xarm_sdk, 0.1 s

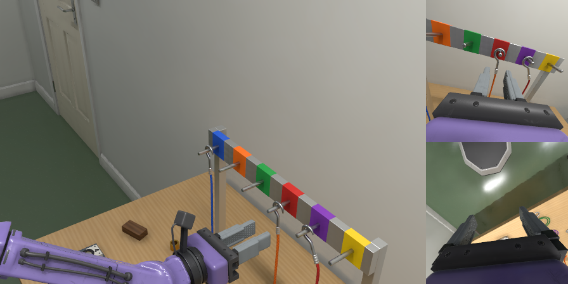R 355 51 242, 0 0 -100, 0 100 0, 94. L 775 362 542, 91 41 0, 41 -91 7, 32. Base. Camera 586 -276 1149, 15 84 -53, 98 -18 -1
right.set_servo_cartesian([355.0, 51.0, 242.1, 180.0, 0.1, 180.0])
right.set_gripper_position(850)
left.set_servo_cartesian([774.8, 361.7, 542.1, 91.9, -85.7, 112.4])
left.set_gripper_position(287)
base.move(0.0, 0.0, 0.0)

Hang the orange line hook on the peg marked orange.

right.set_servo_cartesian([355.3, 51.2, 241.9, 180.0, 0.0, 180.0])
left.set_servo_cartesian([803.4, 373.9, 542.1, 87.8, -86.1, 116.1])
